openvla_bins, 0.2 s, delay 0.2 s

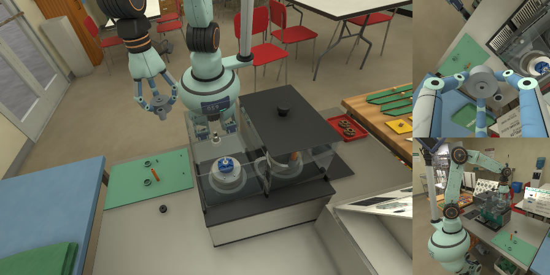R -136 -107 581, 14 70 70, 40 61 -68, 51, tips 0 -33 146, 30 18 146, -29 16 146. Base. Camera 1418, -15 -70 -70

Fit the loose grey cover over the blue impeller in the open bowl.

161 144 103 128 128 128 65 128 128 128 128 128 128 128 128 128 128 128 128
